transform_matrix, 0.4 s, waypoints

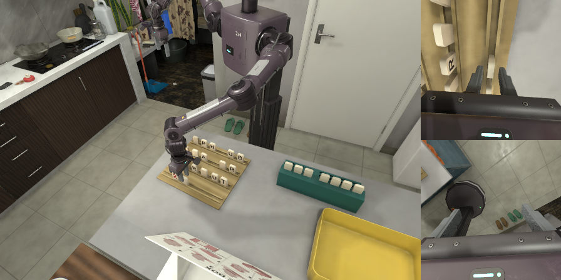R 354 -371 389, 0 0 -100, 0 -100 0, 110. L 600 228 69, 0 0 -100, 91 42 0, 28. Base. Camera 826 894 943, -36 -63 -69, -83 55 -6
right matrix: 1.000 -0.001 -0.002 0.354 -0.001 -1.000 0.002 -0.371 -0.002 -0.002 -1.000 0.389; gripper: 0.110
left matrix: -0.417 0.909 0.002 0.600 0.909 0.417 0.003 0.228 0.002 0.003 -1.000 0.069; gripper: 0.028
base: 0.000 0.000 0.000

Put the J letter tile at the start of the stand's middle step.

right matrix: 1.000 -0.001 -0.002 0.354 -0.001 -1.000 0.001 -0.371 -0.002 -0.001 -1.000 0.389
left matrix: -0.416 0.909 0.002 0.600 0.909 0.416 0.000 0.229 -0.001 0.002 -1.000 0.050; gripper: 0.000
